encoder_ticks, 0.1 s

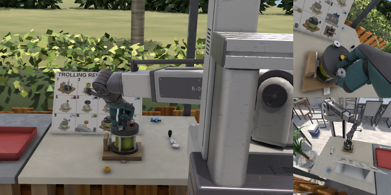R joints -59 82 95 -37 -83 94, 446 449 138, 0 1 -100, 87 -50 -1, 17, tips 15 31 122, 23 61 123, 7 65 123, -8 28 66, -17 31 57. Torso joints 697. Base. Camera -757 324 621, 96 2 -29, 3 -100 3
1378,2984,95,1628,1107,3119,17,15,31,122,23,61,123,7,65,123,-8,28,66,-17,31,57,697,0,0,2048

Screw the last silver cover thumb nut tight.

1381,2989,146,1664,925,3348,4,9,33,121,24,62,123,7,64,122,-8,28,67,-17,30,58,697,0,0,2048
